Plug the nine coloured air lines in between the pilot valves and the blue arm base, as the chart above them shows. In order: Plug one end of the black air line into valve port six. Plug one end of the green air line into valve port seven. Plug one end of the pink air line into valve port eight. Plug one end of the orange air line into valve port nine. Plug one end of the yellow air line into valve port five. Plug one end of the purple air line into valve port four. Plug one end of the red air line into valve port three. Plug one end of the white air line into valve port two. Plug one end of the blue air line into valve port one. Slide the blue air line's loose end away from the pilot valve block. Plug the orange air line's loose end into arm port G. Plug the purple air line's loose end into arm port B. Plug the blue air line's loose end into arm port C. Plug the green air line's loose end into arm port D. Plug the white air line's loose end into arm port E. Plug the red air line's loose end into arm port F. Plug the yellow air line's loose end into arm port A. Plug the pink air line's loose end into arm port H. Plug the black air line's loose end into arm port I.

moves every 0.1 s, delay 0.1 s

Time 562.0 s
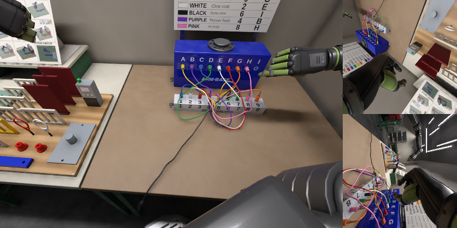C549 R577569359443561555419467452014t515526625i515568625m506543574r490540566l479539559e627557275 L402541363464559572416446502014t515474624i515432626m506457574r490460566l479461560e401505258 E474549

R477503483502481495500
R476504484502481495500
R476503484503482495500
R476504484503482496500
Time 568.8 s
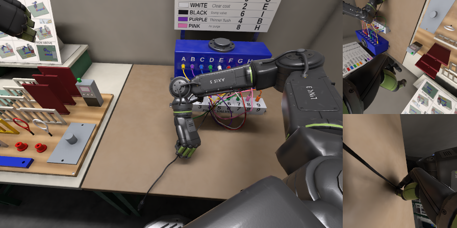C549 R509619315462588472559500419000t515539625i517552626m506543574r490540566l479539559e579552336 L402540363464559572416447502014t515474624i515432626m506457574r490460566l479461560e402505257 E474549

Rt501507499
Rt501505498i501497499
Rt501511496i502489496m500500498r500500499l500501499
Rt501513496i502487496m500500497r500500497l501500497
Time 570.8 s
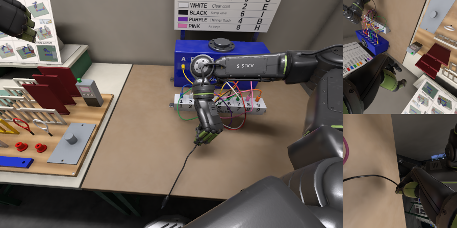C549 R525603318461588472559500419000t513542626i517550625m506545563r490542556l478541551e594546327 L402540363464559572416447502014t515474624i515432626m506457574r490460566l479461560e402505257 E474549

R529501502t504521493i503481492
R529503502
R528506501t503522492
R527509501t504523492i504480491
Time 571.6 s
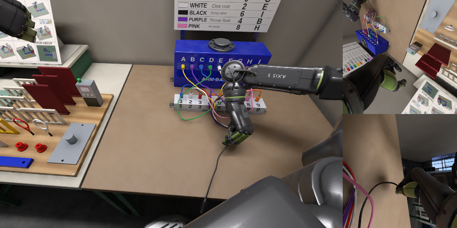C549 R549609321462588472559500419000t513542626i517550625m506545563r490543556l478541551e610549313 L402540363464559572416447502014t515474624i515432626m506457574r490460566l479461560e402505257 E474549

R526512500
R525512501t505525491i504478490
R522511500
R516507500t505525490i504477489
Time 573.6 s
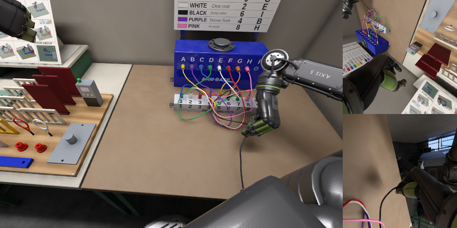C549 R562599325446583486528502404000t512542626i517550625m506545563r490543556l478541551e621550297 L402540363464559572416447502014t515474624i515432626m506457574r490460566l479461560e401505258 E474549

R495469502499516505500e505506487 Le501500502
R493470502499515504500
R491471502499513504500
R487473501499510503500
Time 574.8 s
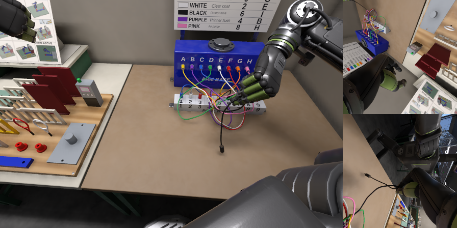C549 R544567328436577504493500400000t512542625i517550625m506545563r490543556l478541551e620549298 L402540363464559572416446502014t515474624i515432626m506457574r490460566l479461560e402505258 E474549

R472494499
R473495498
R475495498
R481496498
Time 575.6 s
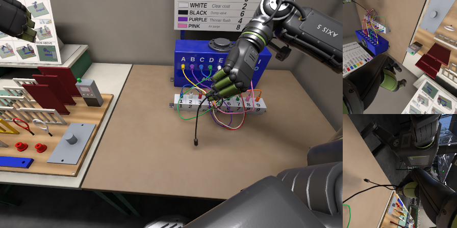C549 R528564328436577504493500400000t512542625i517550625m506545563r490543556l478541551e613545309 L402540363464559572416446502014t515474624i515432626m506457574r490460566l479461560e402505257 E474549

hold
hold
hold
hold
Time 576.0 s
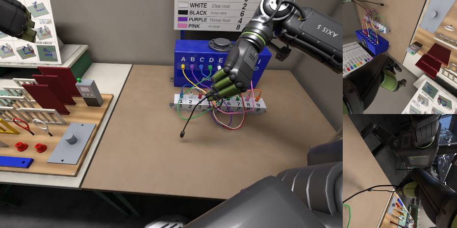C549 R528564328436577504493500400000t512542625i517550625m506545563r490543556l478541551e613545309 L402540363464559572416446502014t515474624i515432626m506457574r490460566l479461560e402505257 E474549

hold
hold
hold
hold
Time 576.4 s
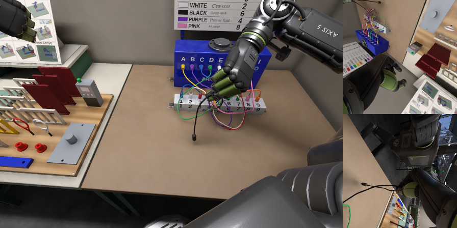C549 R528564328436577504493500400000t512542625i517550625m506545563r490543556l478541551e613545309 L402540363464559572416447502014t515474624i515432626m506457574r490460566l479461560e402505257 E474549

hold
hold
hold
hold
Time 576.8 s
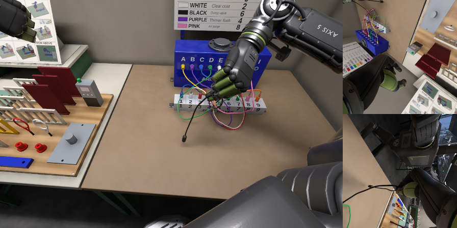C549 R528564328436577504493500400000t512542625i517550625m506545563r490543556l478541551e613545309 L402540363464559572416447502014t515474624i515432626m506457574r490460566l479461560e402505257 E474549

hold
hold
hold
hold
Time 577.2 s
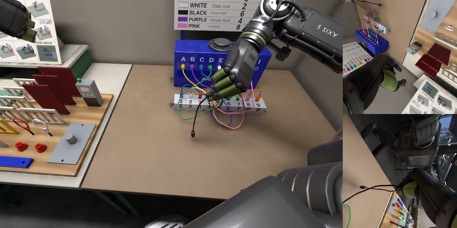C549 R528564328436577504493500400000t512542625i517550625m506545563r490543556l478541551e613545309 L402540363464559572416447502014t515474624i515432626m506457574r490460566l479461560e402505257 E474549

hold
hold
hold
hold
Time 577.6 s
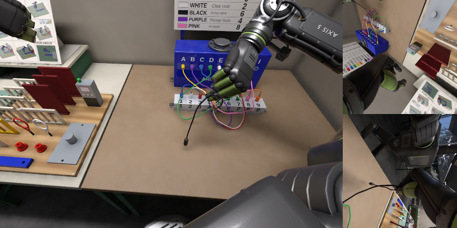C549 R528564328436577504493500400000t512542625i517550625m506545563r490543556l478541551e613545309 L402540363464559572416447502014t515474624i515432626m506457574r490460566l479461560e402505257 E474549

hold
hold
hold
hold
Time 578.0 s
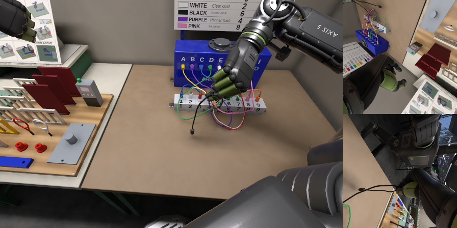C549 R528564328436577504493500400000t512542625i517550625m506545563r490543556l478541551e613545309 L402540363464559572416446502014t515474624i515432626m506457574r490460566l479461560e402505257 E474549

hold
hold
hold
hold
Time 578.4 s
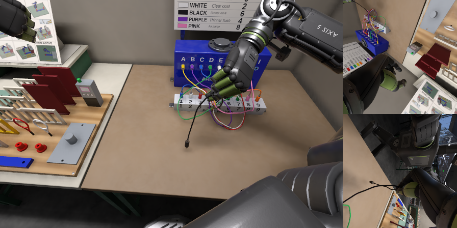C549 R528564328436577504493500400000t512542625i517550625m506545563r490543556l478541551e613545309 L402540363464559572416447502014t515474624i515432626m506457574r490460566l479461560e402505257 E474549

hold
hold
hold
hold
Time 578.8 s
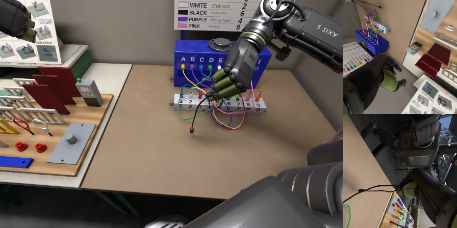C549 R528564328436577504493500400000t512542625i517550625m506545563r490543556l478541551e613545309 L402540363464559572416447502014t515474624i515432626m506457574r490460566l479461560e402505257 E474549

hold
hold
hold
hold
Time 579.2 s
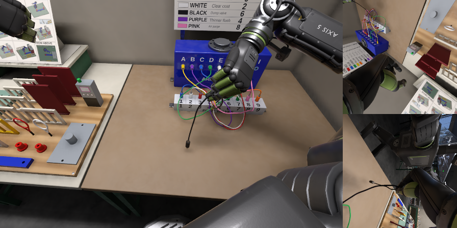C549 R528564328436577504493500400000t512542625i517550625m506545563r490543556l478541551e613545309 L402540363464559572416447502014t515474624i515432626m506457574r490460566l479461560e402505257 E474549

hold
hold
hold
hold
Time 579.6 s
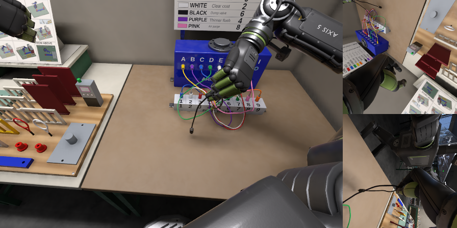C549 R528564328436577504493500400000t512542625i517550625m506545563r490543556l478541551e613545309 L402540363464559572416447502014t515474624i515432626m506457574r490460566l479461560e402505257 E474549

hold
hold
hold
hold
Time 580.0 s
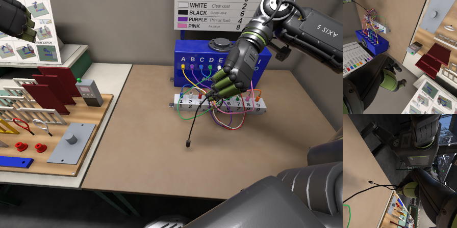C549 R528564328436577504493500400000t512542625i517550625m506545563r490543556l478541551e613545309 L402540363464559572416447502014t515474624i515432626m506457574r490460566l479461560e402505257 E474549

hold
hold
hold
hold
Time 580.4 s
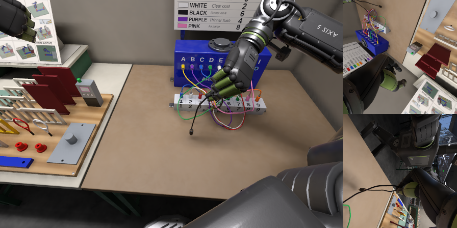C549 R528564328436577504493500400000t512542625i517550625m506545563r490543556l478541551e613545309 L402540363464559572416447502014t515474624i515432626m506457574r490460566l479461560e402505257 E474549

hold
hold
hold
hold
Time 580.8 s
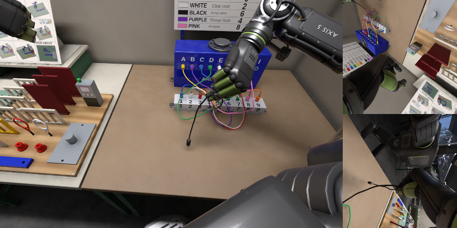C549 R528564328436577504493500400000t512542625i517550625m506545563r490543556l478541551e613545309 L402540363464559572416447502014t515474624i515432626m506457574r490460566l479461560e402505257 E474549

hold
hold
hold
hold
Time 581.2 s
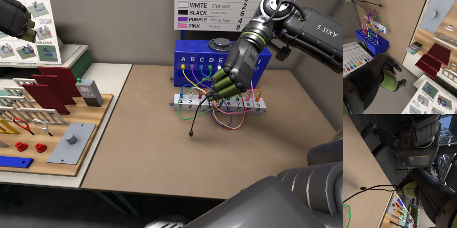C549 R528564328436577504493500400000t512542625i517550625m506545563r490543556l478541551e613545309 L402540363464559572416447502014t515474624i515432626m506457574r490460566l479461560e402505257 E474549

hold
hold
hold
R496501498
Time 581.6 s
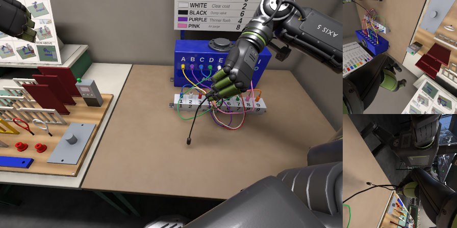C549 R528564328436577504493500400000t512542625i517550625m506545563r490543556l478541551e613545309 L402540363464559572416447502014t515474624i515432626m506457574r490460566l479461560e402505257 E474549

R493503497
R488507496
R484510495
R485512494
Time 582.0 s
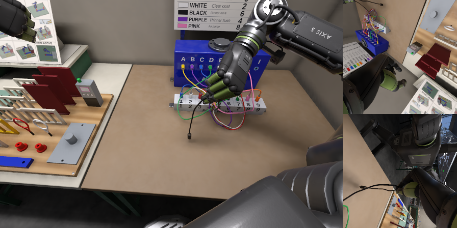C549 R524566327436577504493500400000t512542625i517550625m506545563r490543556l478541551e612545310 L402540363464559572416446502014t515474624i515432626m506457574r490460566l479461560e402505257 E474549

R490514494
R500516494
R509518494
R516519495
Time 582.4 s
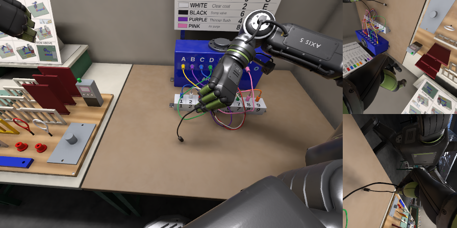C549 R522573325436577504493500400000t512542625i517550625m506545563r490543556l478541551e612546311 L402540363464559572416447502014t515474624i515432626m506457574r490460566l479461560e402505257 E474549

R519519494
R521519494
R522519494
R523519494
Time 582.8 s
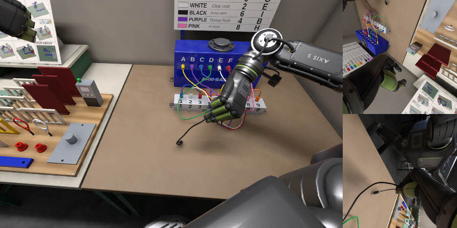C549 R530582324436577505493500400000t512542625i517550625m506545563r490543556l478541551e617548303 L402540363464559572416446502014t515474624i515432626m506457574r490460566l479461560e402505257 E474549

R524520494
R525520493
R525519493e509506480 Le500501501
R524519494e507507481
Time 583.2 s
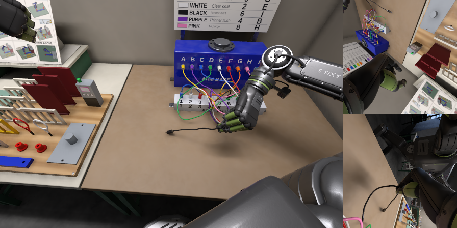C549 R541591321436577505493500400000t512542625i517550625m506545563r490543556l478541551e622550294 L402540363464559572416447502014t515474624i515432626m506457574r490460566l479461560e402505258 E474549

R522519494
R522520494
R521521494
R520521494
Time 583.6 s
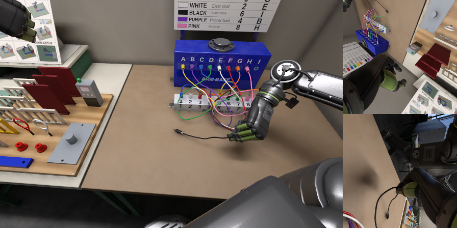C549 R550600320436576505493500400000t512542625i517550625m506545563r490543556l478541551e625552286 L402540363464559572416447502014t515474624i515432626m506457574r490460566l479461560e401505258 E474549

R520521495
R520521495
R520520495
R520520494
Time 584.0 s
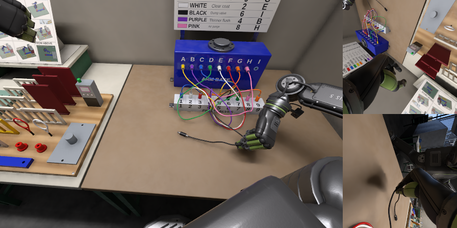C549 R559610318436576505493500400000t512542625i517550625m506545563r490543556l478541551e626552281 L402540363464559572416447502014t515474624i515432626m506457574r490460566l479461560e401505258 E474549

R518518495
R513514495e500504496
R508508497e500504498
R504503498500500500500
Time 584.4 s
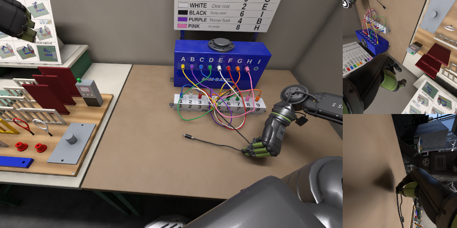C549 R566617316436576505493500400000t512542625i517550625m506545563r490543556l478541551e627552278 L402540363464559572416447502014t515474624i515432626m506457574r490460566l479461560e401505258 E474549

hold
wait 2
Rt505522492i503481491m500500501l500500501
Rt504507497i501495497m500501503r500498503l501498502
Rt503490499i498514501m500499508r500499505l501498504
